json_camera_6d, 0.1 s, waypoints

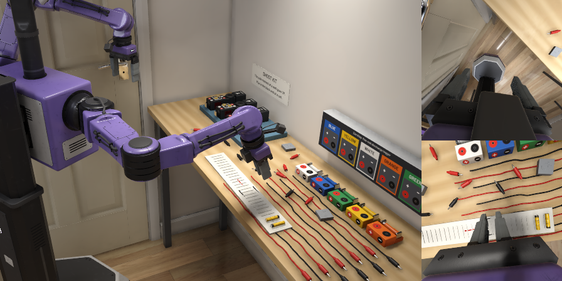R 165 98 1366, 31 75 58, 42 44 -79, 19. L -328 -250 1701, -2 88 48, 81 29 -50, 94. Base. Camera 823, 1 -88 -48
{"right": {"position": [0.165, 0.098, 1.366], "rotation": [0.854, -0.487, 0.181, 0.420, 0.443, -0.792], "gripper": 0.019}, "left": {"position": [-0.328, -0.250, 1.701], "rotation": [0.582, -0.382, 0.718, 0.813, 0.291, -0.504], "gripper": 0.094}, "base": [0.000, 0.000, 0.000]}

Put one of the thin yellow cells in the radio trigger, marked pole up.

{"right": {"position": [0.194, 0.173, 1.293], "rotation": [0.910, -0.253, 0.328, 0.410, 0.444, -0.797], "gripper": 0.019}, "left": {"position": [-0.328, -0.251, 1.701], "rotation": [0.581, -0.383, 0.718, 0.813, 0.290, -0.504], "gripper": 0.094}, "base": [0.000, 0.000, 0.001]}
